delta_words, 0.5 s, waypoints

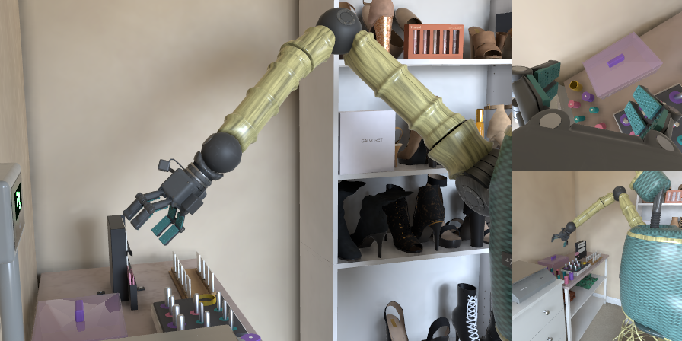R -239 317 1283, -71 69 -13, 32 49 81, 112. Base. Camera 605, 0 15 99, 100 1 0

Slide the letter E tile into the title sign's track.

R right 22 down 113 away 199 tipaway 14 cw 36 tipright 15 B500500500
